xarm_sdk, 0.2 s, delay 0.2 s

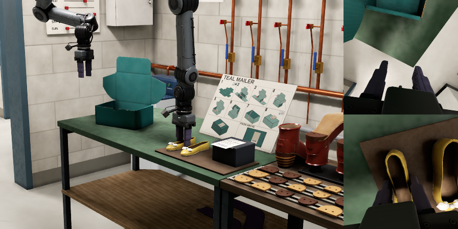R -24 -512 830, 0 0 -100, -36 -93 0, 36. L 162 150 1037, 0 0 -100, -100 0 0, 47. Base. Camera -1771 -1441 1405, 85 48 -23, 49 -87 1
right.set_servo_cartesian([-23.7, -511.8, 830.4, -179.9, -0.1, -21.2])
right.set_gripper_position(323)
left.set_servo_cartesian([161.8, 150.1, 1036.9, -179.7, -0.1, -89.9])
left.set_gripper_position(429)
base.move(0.0, 0.0, 0.0)

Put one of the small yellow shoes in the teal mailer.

right.set_servo_cartesian([-8.8, -481.9, 888.9, -180.4, -0.6, -13.6])
right.set_gripper_position(298)
left.set_servo_cartesian([161.8, 150.0, 1036.9, -179.7, -0.1, -89.9])
base.move(-0.1, -0.2, 0.0)
